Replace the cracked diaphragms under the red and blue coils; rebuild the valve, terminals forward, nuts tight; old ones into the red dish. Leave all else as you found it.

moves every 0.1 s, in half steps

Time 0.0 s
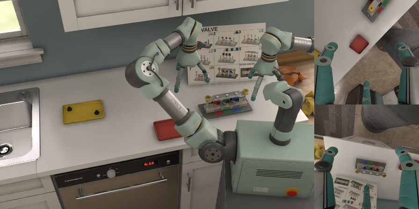C543 R605757551500600500400500509142t500418647i571541647m429541647e673712538 L528747554500600500600500490142t500582647i571459647m429459647e485693498

R502498497 L502498497
hold
L500496496500498500500
L497492494503496499500
L491488492504492497500
L485486487505490496500
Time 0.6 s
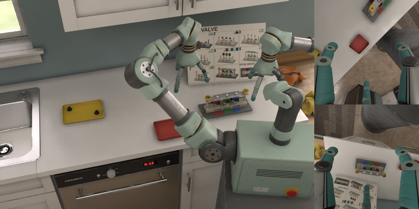C543 R605757551500600500400500509142t500418647i571541647m429541647e673712538 L527746553501600501600500493142t500582647i571459647m429459647e484694497

L479484484505488496500
L474482481505484496500
L471480479506482494500
L468478475507478492500
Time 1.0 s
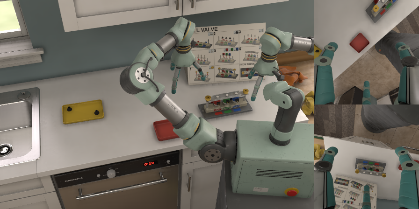C543 R605757550500600500400500509142t500418647i571541647m429541647e673712538 L522744551504600504600496502142t500582647i571459647m429459647e480696491

L467478472509476489500
L465478469509474489500
L461480467510474487500
L462482465509472484500
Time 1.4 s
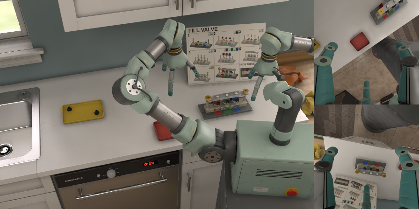C543 R605757551500600500400500509142t500418647i571541647m429541647e673712538 L516740546510599511598489516142t500582647i571459647m429459647e473701483

L463486463508472482500e462546453
L466488463508472482500
L468492464507472479500
L472494464507472476500
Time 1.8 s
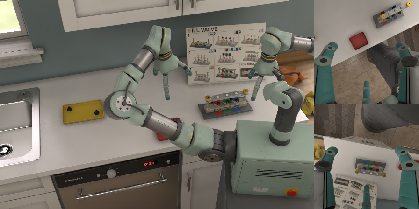C543 R605757550500600500400500509142t500418647i571541647m429541647e673712538 L509738540519596518592476532142t500582647i571459647m429459647e466711474

L476498466505474475500
L479500468505476475500
L486502472504478472500e470578488
L492504477502480471500
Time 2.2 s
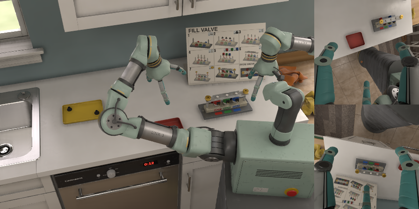C543 R605757551500600500400500509142t500418647i571541647m429541647e673712538 L505738535531591526580460544142t500582647i571459647m429459647e459726471

L499506481502482471500
L505508487501488473500
L513510493500494475500e486578538
L520514505500502479500e491570548
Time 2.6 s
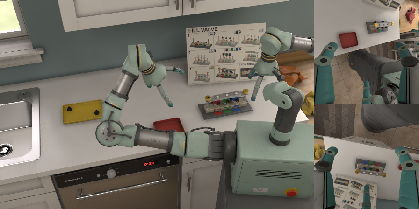C543 R605757550500600500400500509142t500418647i571541647m429541647e673712538 L506740533544584530568447550142t500582647i571459647m429459647e455741474

L530522519503512483500e496564564
L540532534504524489500e505566581
L551540547506538494500
Re495498502 L561544555508548502500e521544601
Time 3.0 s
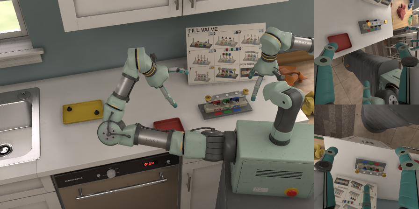C543 R605757551500600500400500509142t500418647i571541647m429541647e673712538 L512745539555580525569440541142t500582647i571459647m429459647e456752487

Re496502500 L569546557511554509500e526530604
L574544556514558512500e532520603
L579542551515558513500e536508598
Re496498503 L582538546516558516500e539498593
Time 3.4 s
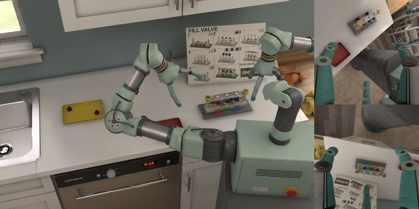C543 R605757551500600500400500509142t500418647i571541647m429541647e673711538 L522753548556581513580442515142t500582647i571459647m429459647e461756505

Re495502502 L582538542517558519500e544490589
Re494502499 L581534536516558520500e548482586
L579530531516556520500e550472579
L576528524515554522500e549468571
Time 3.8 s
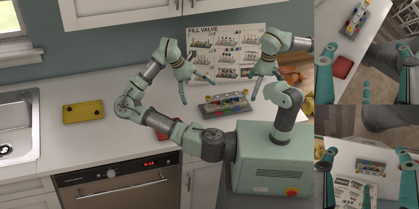C543 R605757551500600500400500509142t500418647i571541647m429541647e673711538 L538761556548588501585454476142t500582647i571459647m429459647e469754520

L571526521517552523500e552460566
L564524517516550525500e554462563
L558520514514548524500e552458554
L550518512513544526500e551452547
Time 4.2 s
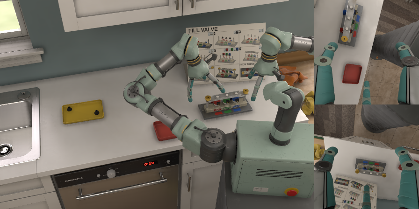C543 R605757551500600500400500509142t500418647i571541647m429541647e673711538 L549766559534594496578469446142t500582647i571459647m429459647e478747531

L544516511511542525500e550454542
L536516509511538525500e545458534
L530512508511534522500e543458529
L527510506509530521500e540456523
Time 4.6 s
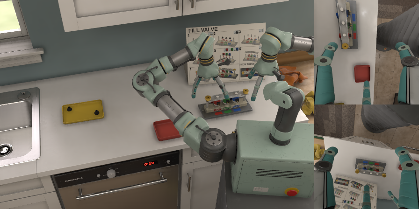C543 R605757551500600500400500509142t500418647i571541647m429541647e673711538 L555769562518598496566484427142t500582647i571459647m429459647e486739537

L520508505507528520500
L516508504508524518500
L513504505506520517500
L510502503506516515500e526472510
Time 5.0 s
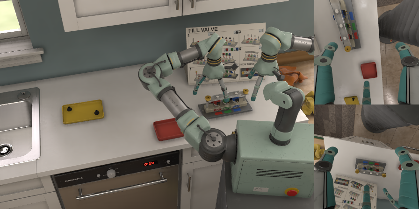C543 R605757551500600500400500509142t500418647i571541647m429541647e673711538 L558771563506600498555495417142t500582647i571459647m429459647e492733540

L508502502503514511500e521476507
L507500499502510508500
L505500498502506505500
hold
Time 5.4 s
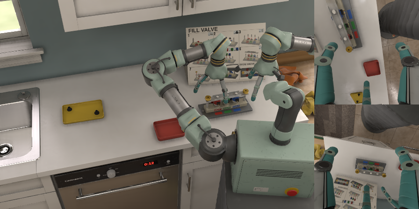C543 R605757551500600500400500509142t500418647i571541647m429541647e673711538 L559772564501600499550499413142t500582647i571459647m429459647e494729541

hold
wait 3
L503496495
L503494495
hold
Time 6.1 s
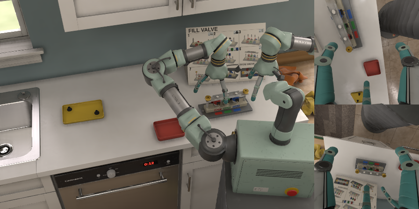C543 R605757551500600500400500509142t500418647i571541647m429541647e673711538 L559771564500600500549500413142t500582647i571459647m429459647e495729541

hold
hold
R515514506t500504500i497498500m503498500 L516508500t500496500i496502500m504502500
R530532517500498500500t500512500i490494500m510494500 L529518505t500488500i489506500m511506500
R549556532i490494500m510494500 L547532510t500488500i490506500m510506500
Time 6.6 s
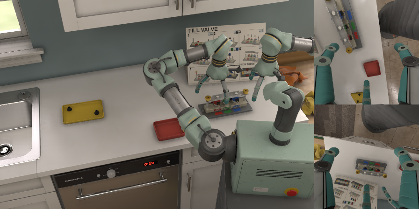C543 R607759552500600500400500509137t500423647i566538647m434538647e675713538 L561773564500600500549500413137t500577647i566462647m434462647e496729543

R565574543500496500500t500510499i491495499m509495499 L559542517t500490500i491506500m509506500
R578594553500496500500t500506500i491495500m509495500 L573554521t500494500i491506500m509506500
R585604557502494501500t500505500i490495500m510495500 L581560523t500495500i490505500m510505500
R583604556t500505500i490494500m510494500 L580558522t500495500i490505500m510505500
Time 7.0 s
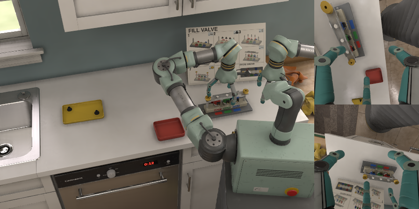C543 R619775561500600500400500506111t500434647i554531647m446531647e686723539 L572782568500600499549500413110t500565647i554469647m446469647e506734550

R577594550502496501500t500506500i490494500m510494500 L573552518t500494500i490505500m510505500
R563576540500496500500t500508500i490494500m510494500 L558542514t500492500i490506500m510506500
R546556528t500508500i490494500m510494500 L543532508t500492500i490506500m510506500
R525530516501498498500t500509500i490494500m510494500 L525518505t500491500i490506500m510506500
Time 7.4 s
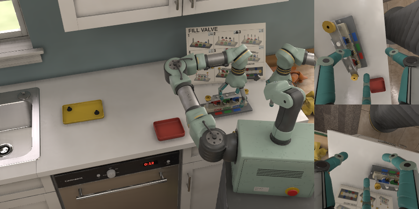C543 R631790569499600499400499504086t500443647i542524647m458524647e695733539 L583790571500600499549500413086t500557647i542476647m458476647e516739555

R510512506t500509500i490494500m510494500 Lt500492500i490506500m510506500
Rt500509500i489494500m511494500 Lt500492500i489506500m511506500
Rt500511500i489494500m511494500 Lt500489500i489506500m511506500
Rt500512500i490495500m510495500 Lt500488500i491506500m509506500
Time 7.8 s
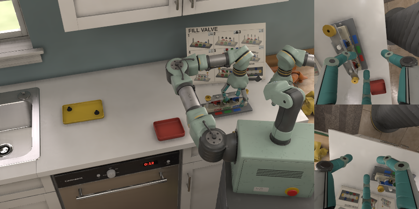C543 R633791570500600500400500504059t500455647i530517647m470517647e695734539 L585791572500600500549500413060t500546647i529483647m471483647e517740556

Rt500512500i495497500m505497500 Lt500488500i495503500m505503500
Rt500512500i497498500m503498500 Lt500487500i497502500m503502500
R499496497t500504499i494496498m506496498 L499498497t500495499i493504498m507504498
R500494496t500515495i479488490m521488490 L497498498t500484494i479512490m521512490
